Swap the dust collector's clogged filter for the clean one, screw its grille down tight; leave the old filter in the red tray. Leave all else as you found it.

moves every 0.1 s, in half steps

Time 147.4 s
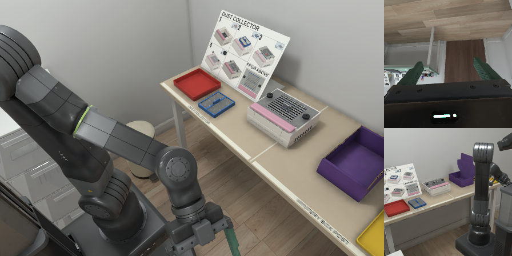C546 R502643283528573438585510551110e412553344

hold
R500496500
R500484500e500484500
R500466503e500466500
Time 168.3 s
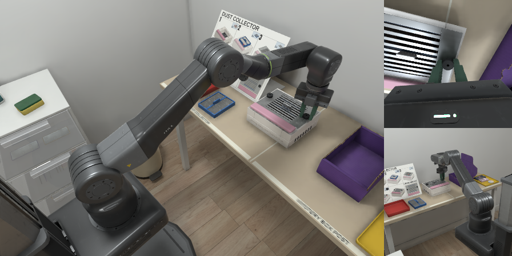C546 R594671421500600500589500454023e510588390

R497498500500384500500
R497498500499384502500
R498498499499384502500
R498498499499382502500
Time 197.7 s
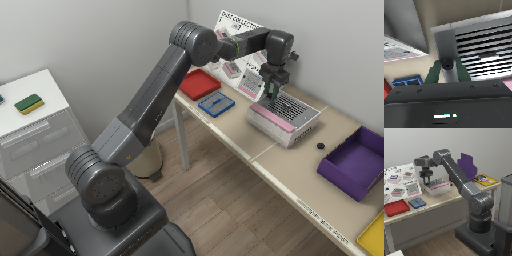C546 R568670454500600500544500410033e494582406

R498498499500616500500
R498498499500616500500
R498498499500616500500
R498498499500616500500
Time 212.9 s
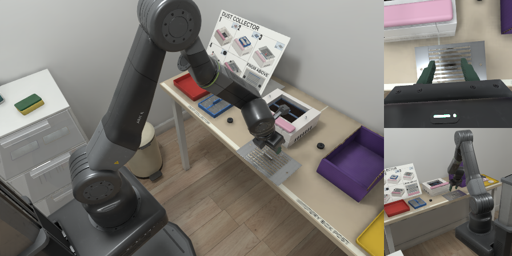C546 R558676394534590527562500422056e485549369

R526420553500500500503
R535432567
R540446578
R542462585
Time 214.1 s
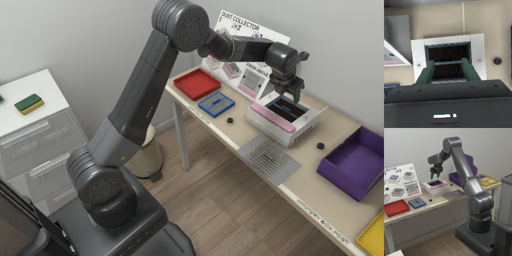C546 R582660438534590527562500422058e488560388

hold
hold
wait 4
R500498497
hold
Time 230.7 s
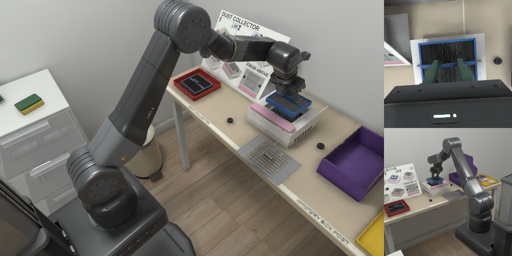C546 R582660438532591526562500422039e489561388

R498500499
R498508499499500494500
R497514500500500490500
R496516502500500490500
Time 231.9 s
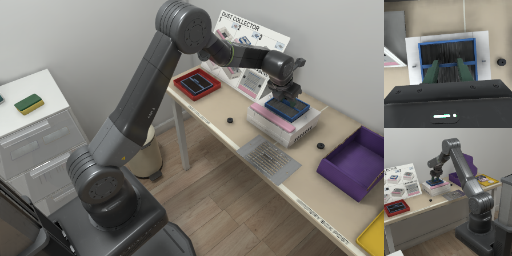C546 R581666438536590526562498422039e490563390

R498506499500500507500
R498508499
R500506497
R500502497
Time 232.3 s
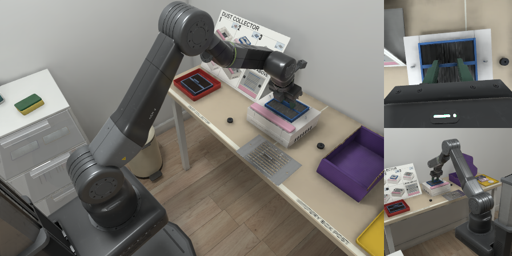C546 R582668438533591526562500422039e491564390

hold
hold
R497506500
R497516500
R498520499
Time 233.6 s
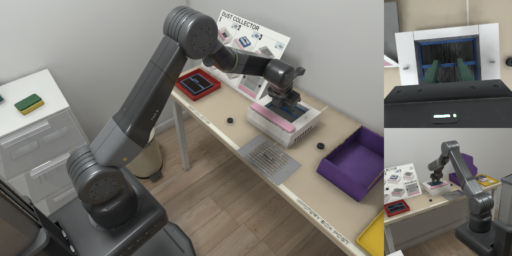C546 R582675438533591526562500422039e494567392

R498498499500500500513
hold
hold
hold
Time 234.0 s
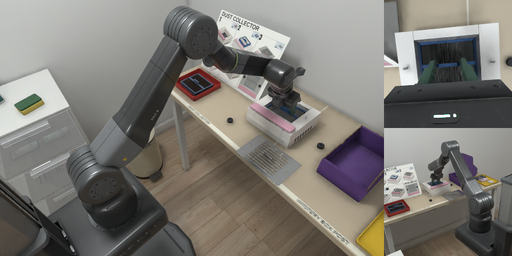C546 R582675438533591526562500422052e494568392

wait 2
R498482499
R498464499
R498448499
R497446498
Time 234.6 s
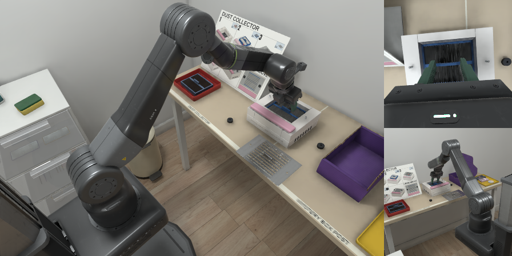C546 R582669438533591526562500422052e492565390

R489462485
R482482467500500500503
R473498448
R464506434499500502506
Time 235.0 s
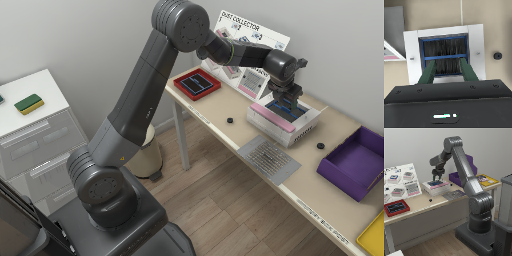C546 R578664432533591526562500422055e488559386

R456508421
R453508414
R451508410
R453512412499500502500
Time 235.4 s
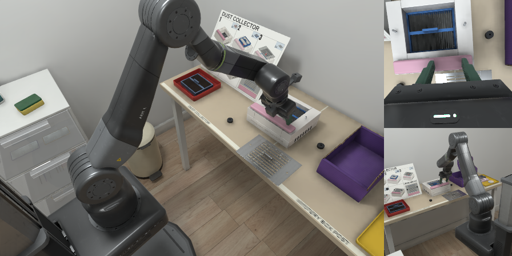C546 R570666416532591526562500422058e484551377

R454524417
R457534422
R463536431499500502500
R470532446
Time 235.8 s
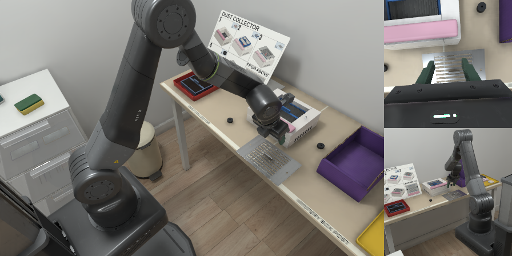C546 R560673397532591526562500422058e483548370

R478526462
R484516474
R492506487
R495502496
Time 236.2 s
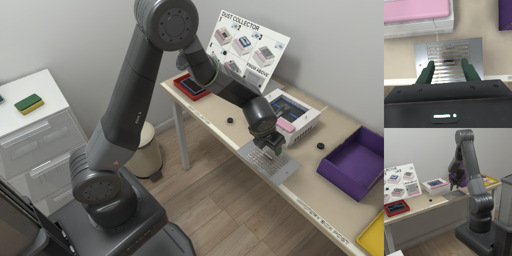C546 R557677391531592525562500422058e484548368

hold
R497498500
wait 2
R497498500
hold
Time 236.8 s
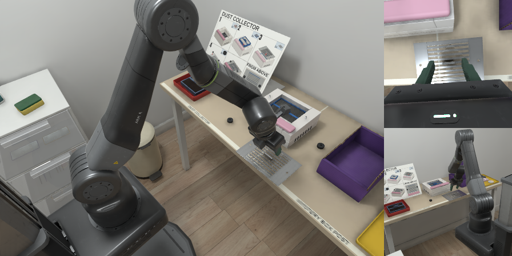C546 R557677391531592525562500422058e484548368

R497498500
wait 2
R498512499
R498528499
R498538499
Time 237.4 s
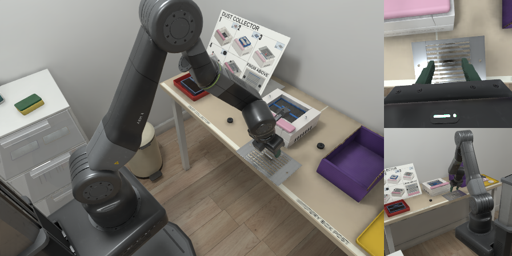C546 R557681391531592525562500422058e486549369

R498540499
R498532499
R497522500
R497516500
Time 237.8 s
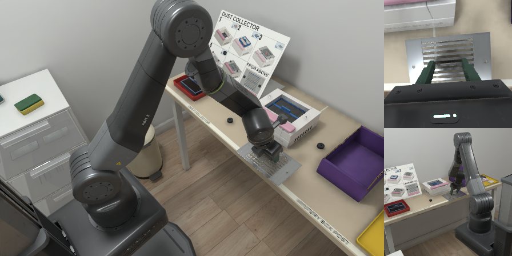C546 R557688391531592525562500422058e490553371

R498514499
R498508499
hold
hold
R497498500500498500460
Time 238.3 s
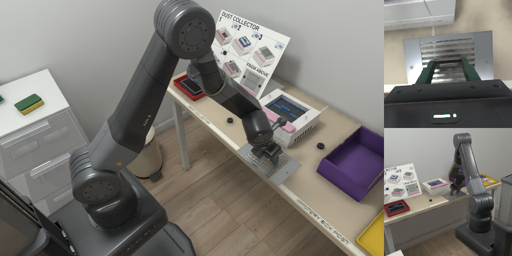C546 R557689391531592525562500422058e492555372

R497498500500500500460
R498498499500500500460
R498498499498500499460
R498498499500500500464
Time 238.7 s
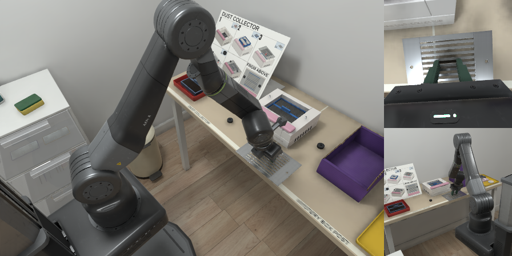C546 R557689391531592525562500422036e492555372

hold
hold
hold
hold
hold
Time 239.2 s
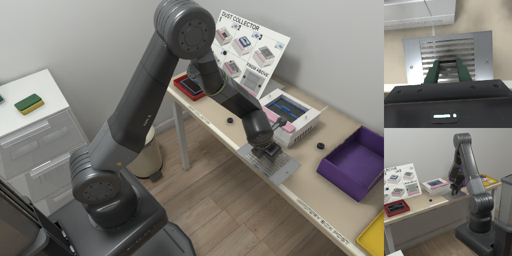C546 R557689391531592525562500422036e492555371

R499480502
R498458503
R491434509
R483416517
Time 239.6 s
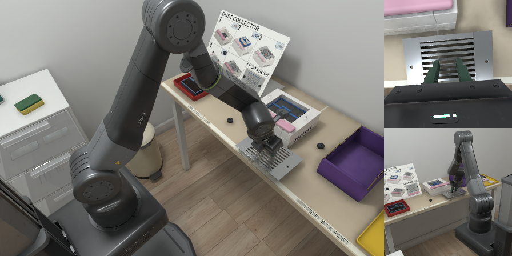C546 R556680392531592525562501422036e487550370

R482408529
R484410535
R498430540
R511452543
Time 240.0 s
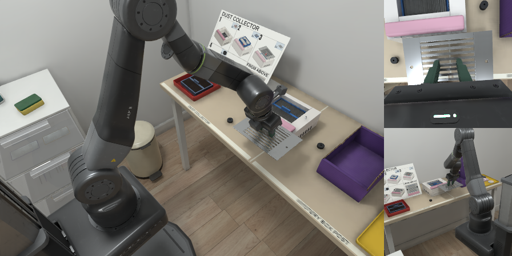C546 R554663400531592525562500422036e474542368

R528472553
R543482563
R554490576
R559494582501500498500
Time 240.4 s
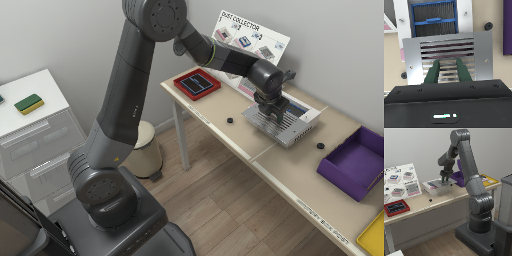C546 R564660415530592525562501422036e478546374

R561496586
R562496585
R554496576
R546498563
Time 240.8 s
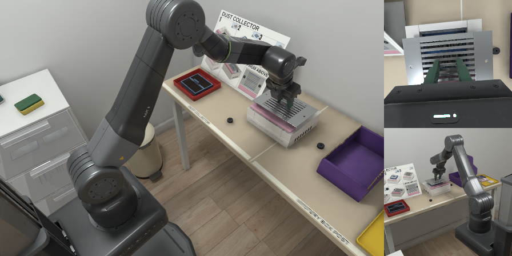C546 R577661433531592525562500422036e486556385

R532496545
R521496530
R511494513
hold
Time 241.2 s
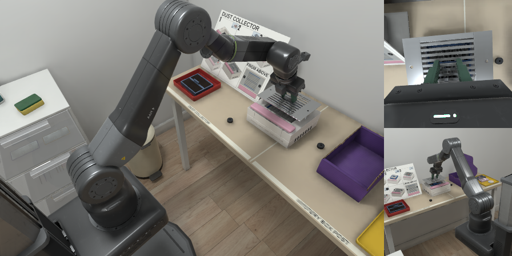C546 R582661438531592525562500422036e490562389

hold
hold
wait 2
R497512500
R497526500
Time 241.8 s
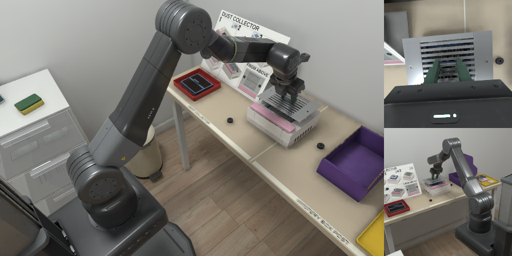C546 R582662438531592525562500422036e490562389

R497528500
R498518499
R497514498
R498510499
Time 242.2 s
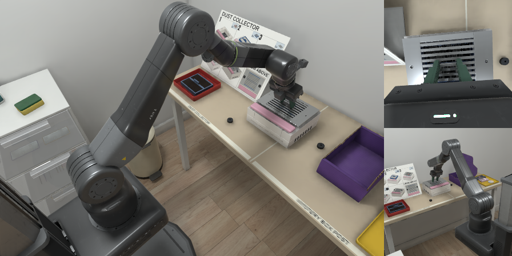C546 R581668438531592525562500422036e492564390

R498504499
hold
hold
hold
R497500500
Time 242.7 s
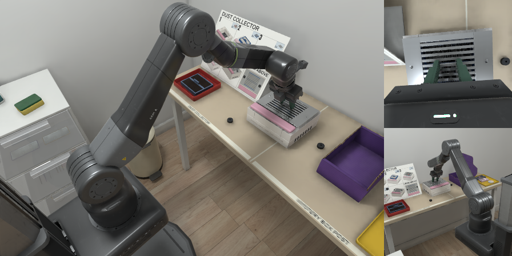C546 R582669438531592525562500422036e492565390

R497506500
R498506499
R498506499500500500516
hold
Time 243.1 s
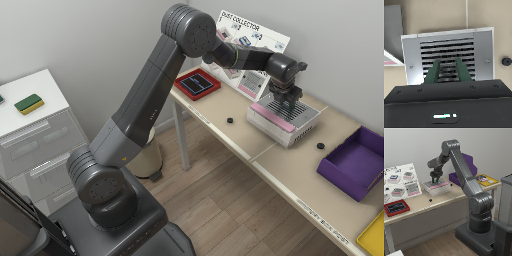C546 R582670438531592525562500422036e493566391

hold
hold
hold
hold
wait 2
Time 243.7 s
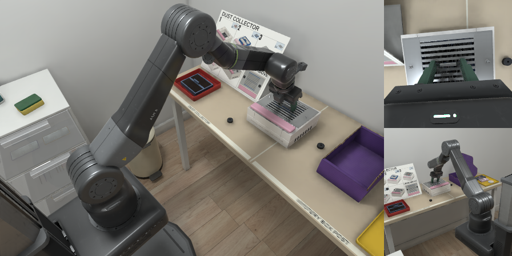C546 R582671438531592525562500422052e493566391

R498482499
R502466494498498499500
R512458479493488500500
R523464465484472501496
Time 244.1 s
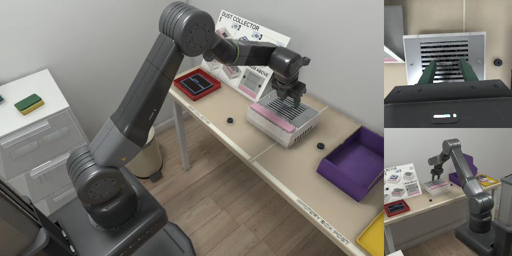C546 R584664435530593524567497426052e492564389

R532480449473446503500
R536494440465422504494
R539502437463412507500
R537504435466408510500
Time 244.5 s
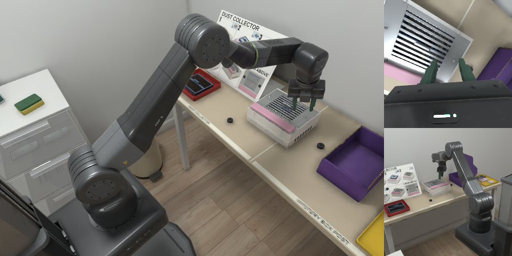C546 R592663423515598512597488477046e500570386

R536514437471406513500
R536524437475410514500
R537538438483434513500
R539546439491460509500
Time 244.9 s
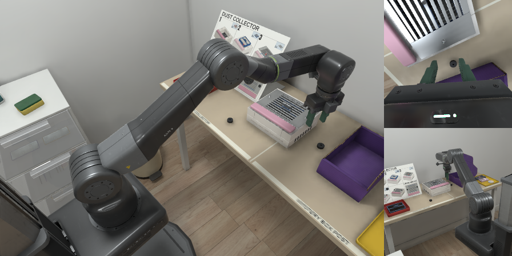C546 R600670409501600501594499534046e512585384

R535550449495480504500
R527548460
R518536476
R512524484
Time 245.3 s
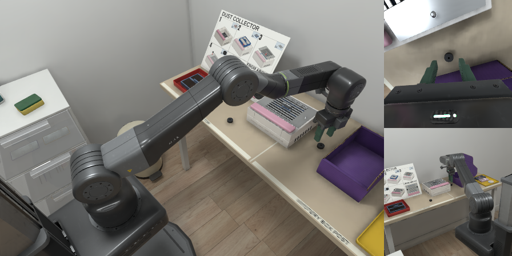C546 R606679401500600500592501540046e518596381

R503512492
hold
R497496500
hold
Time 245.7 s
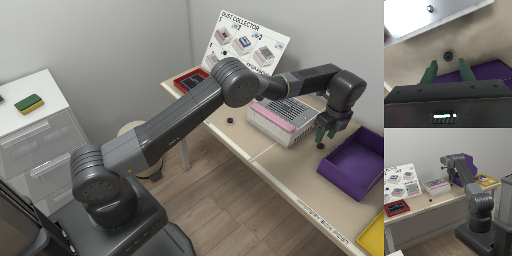C546 R607680401500600500592500539046e519597381

R497500500
R497516500
R497534500
R497538500
